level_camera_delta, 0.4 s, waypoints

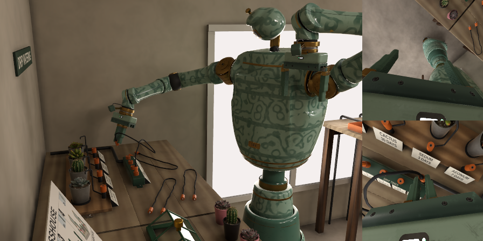R -293 482 1517, -29 92 -26, -83 -10 55, 13. L 353 182 1001, 0 100 0, -64 0 77, 110. Base. Camera 613, 0 25 97, 100 1 0

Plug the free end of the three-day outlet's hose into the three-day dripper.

R430515460464512516487 L500499500500501500500 B500500500
